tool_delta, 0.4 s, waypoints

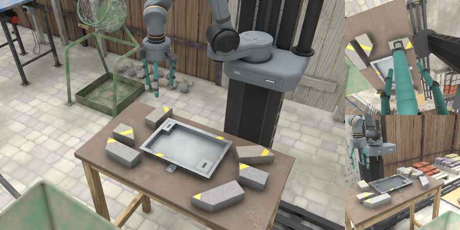R -68 677 1037, -1 100 0, 9 0 100, 96. Camera 853, -1 62 78, 100 2 0

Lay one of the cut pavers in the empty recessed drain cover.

R499500601500500500500
